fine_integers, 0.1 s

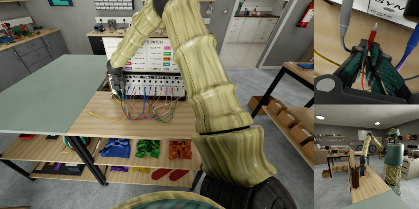R 844 -297 73, 6 -5 -100, -65 -76 0, 8. Base. Head -37 40. Camera 118 -51 622, 61 -46 -65, -60 -80 0
84416,-29682,7262,29255,-10722,1085,809,0,0,0,-6451,7052

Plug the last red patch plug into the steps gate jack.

84416,-29701,7239,29249,-10739,1115,0,-5,0,0,-6449,7052
